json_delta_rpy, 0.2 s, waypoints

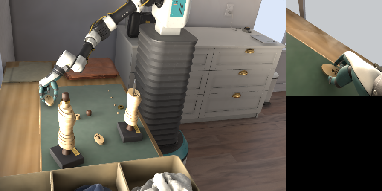R 328 -757 41, 21 3 -98, 11 -99 -1, 23, tips 15 19 124, 14 70 125, 7 44 64, -10 41 57, -21 40 52. Base. Camera 1699 -772 822, -82 31 -47, 30 95 11

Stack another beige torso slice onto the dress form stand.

{"arm": {"position": {"x": 16.5, "y": 22.0, "z": 38.8}, "rotation": {"roll": 0.1, "pitch": 0.0, "yaw": -0.4}, "grip": 0.08, "thumb": {"thumb_x": 2.0, "thumb_y": 26.7, "thumb_z": -7.1}, "index": {"index_x": 4.4, "index_y": -24.4, "index_z": -8.2}, "middle": {"middle_x": 0.0, "middle_y": 0.8, "middle_z": -1.3}, "ring": {"ring_x": -0.9, "ring_y": 0.7, "ring_z": -0.6}, "little": {"little_x": 0.4, "little_y": -0.2, "little_z": 0.2}}, "base": {"forward": 0.1, "left": -0.1, "turn_left": 0.0}}
